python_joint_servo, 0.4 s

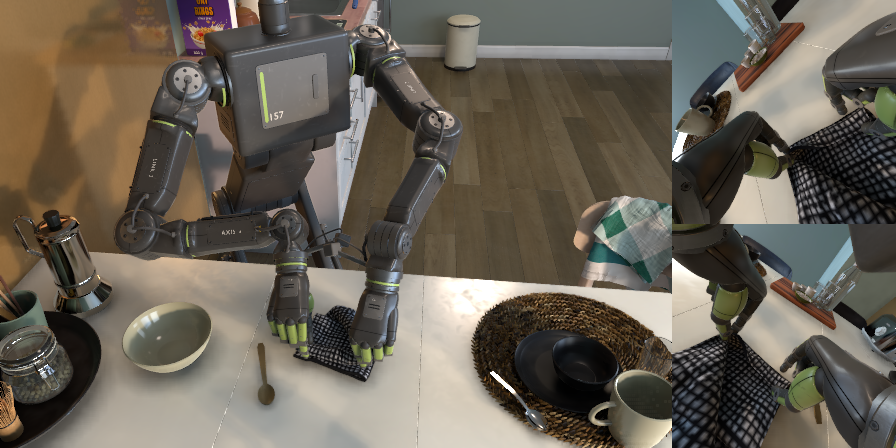R joints 38 35 -62 110 2 -92 94, 503 -177 33, 23 3 -97, 82 -55 17, 13, tips 15 27 124, 15 67 126, 6 43 74, -10 40 66, -21 39 60. L joints 73 2 -93 55 -111 41 -165, 589 -100 37, 0 0 -100, -70 71 0, 0, tips 15 -39 125, 17 -52 126, 6 -45 62, -10 -43 56, -22 -42 51. Torso joints 383. Camera 1182 -425 814, -74 35 -58, 45 89 -4
right.servo_j([0.655, 0.615, -1.080, 1.923, 0.027, -1.599, 1.641])
right.gripper.move(0.013)
right.move_thumb(0.015, 0.027, 0.124)
right.move_index(0.015, 0.067, 0.126)
right.move_middle(0.006, 0.043, 0.074)
right.move_ring(-0.010, 0.040, 0.066)
right.move_little(-0.021, 0.039, 0.060)
left.servo_j([1.277, 0.030, -1.615, 0.960, -1.940, 0.722, -2.888])
left.gripper.move(0.000)
left.move_thumb(0.015, -0.039, 0.125)
left.move_index(0.017, -0.052, 0.126)
left.move_middle(0.006, -0.045, 0.062)
left.move_ring(-0.010, -0.043, 0.056)
left.move_little(-0.022, -0.042, 0.051)
torso.move(0.383)

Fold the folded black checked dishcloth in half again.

right.servo_j([0.653, 0.613, -1.081, 1.915, 0.024, -1.593, 1.642])
right.gripper.move(0.007)
right.move_thumb(0.015, 0.030, 0.125)
right.move_index(0.015, 0.060, 0.126)
right.move_ring(-0.010, 0.040, 0.067)
right.move_little(-0.022, 0.039, 0.059)
left.servo_j([1.276, 0.029, -1.615, 0.959, -1.939, 0.722, -2.889])
left.move_thumb(0.020, -0.076, 0.104)
left.move_index(0.025, -0.014, 0.102)
left.move_middle(0.006, -0.044, 0.063)
